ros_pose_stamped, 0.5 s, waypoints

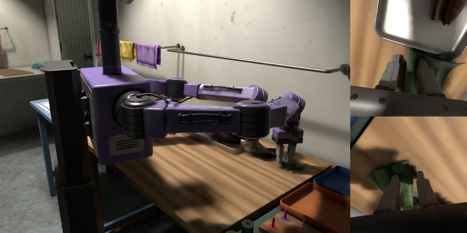R 614 -221 30, 0 0 -100, -95 31 0, 30. L 568 -79 31, 0 1 -100, 93 37 0, 33. Base. Camera -137 -993 536, 36 88 -32, 92 -38 -1
right_pose: {position: {x: 0.6139, y: -0.2206, z: 0.0296}, orientation: {x: -0.587, y: 0.809, z: 0.000, w: 0.001}}
right_gripper: {position: 0.0299}
left_pose: {position: {x: 0.5684, y: -0.0793, z: 0.0311}, orientation: {x: -0.559, y: -0.829, z: -0.001, w: 0.003}}
left_gripper: {position: 0.0329}
base: {forward: 0.0000, left: 0.0000, turn_left: 0.000}

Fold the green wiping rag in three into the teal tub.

right_pose: {position: {x: 0.6134, y: -0.2207, z: 0.0131}, orientation: {x: -0.587, y: 0.809, z: 0.000, w: 0.002}}
left_pose: {position: {x: 0.5670, y: -0.0800, z: 0.0127}, orientation: {x: -0.559, y: -0.829, z: -0.002, w: 0.002}}
base: {forward: 0.0001, left: 0.0000, turn_left: 0.000}
